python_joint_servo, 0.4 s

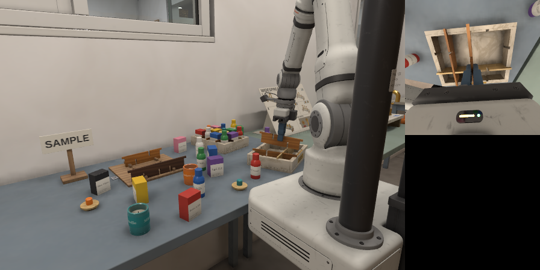R joints 29 14 134 7 30 -61, 390 -169 94, 7 3 -100, 43 -90 0, 4. Torso joints 521. Base. Camera -288 583 368, 83 -49 -25, -51 -86 -3
arm.servo_j([0.511, 0.241, 2.340, 0.124, 0.520, -1.058])
arm.gripper.move(0.004)
torso.move(0.521)
base.move(0.000, 0.000, 0.000)

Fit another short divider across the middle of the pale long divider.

arm.servo_j([0.504, 0.268, 2.341, 0.131, 0.491, -1.059])
arm.gripper.move(0.000)
